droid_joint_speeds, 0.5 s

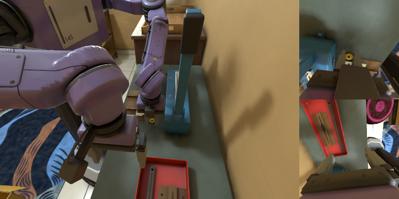R joints 126 64 48 107 -51 -92 -43, 482 -328 196, 0 0 -100, -96 -29 0, 94. L joints 86 -4 68 72 -62 -85 28, 453 -87 43, -2 6 -100, -96 -29 0, 24. Torso joints 771. Base. Camera 624 -451 524, -32 67 -67, 91 40 -4

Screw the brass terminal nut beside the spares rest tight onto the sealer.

[0.00, 0.00, 0.00, 0.00, 0.00, 0.00, 0.00, 0.00, 0.42, 0.42, -0.14, 0.64, 0.11, 0.21, 1.56, 0.80, 0.001, 0.000, 0.000, 0.000]
